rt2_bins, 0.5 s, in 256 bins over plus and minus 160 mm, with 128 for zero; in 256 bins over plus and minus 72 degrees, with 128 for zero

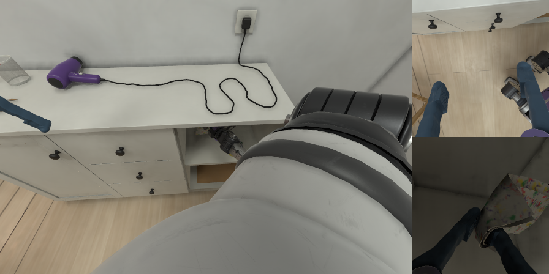R 460 -501 607, 89 -38 -24, -22 9 -97, 2. L 543 50 946, 11 -8 -99, -57 -82 0, 100. Camera 90 -57 1194, 41 -47 -78, -75 -66 0

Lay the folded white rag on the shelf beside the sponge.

0 112 138 111 130 132 126 244 128 128 128 128 128 128 0
